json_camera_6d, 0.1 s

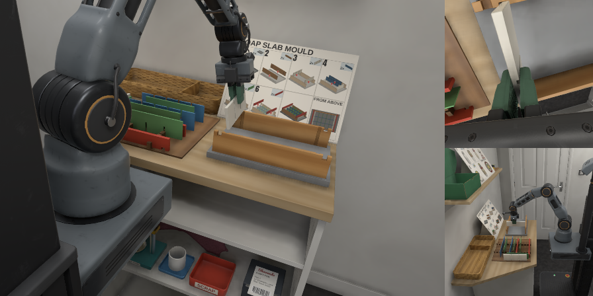R 42 -142 882, 10 90 42, 95 4 -32, 8. Base. Camera 415, 11 -88 -46
{"arm": {"position": [0.042, -0.142, 0.882], "rotation": [0.304, -0.431, 0.850, 0.947, 0.043, -0.317], "gripper": 0.008}, "base": [0.000, 0.000, 0.000]}

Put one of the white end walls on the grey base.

{"arm": {"position": [0.042, -0.139, 0.884], "rotation": [0.304, -0.429, 0.851, 0.947, 0.040, -0.318], "gripper": 0.000}, "base": [0.000, 0.000, 0.000]}
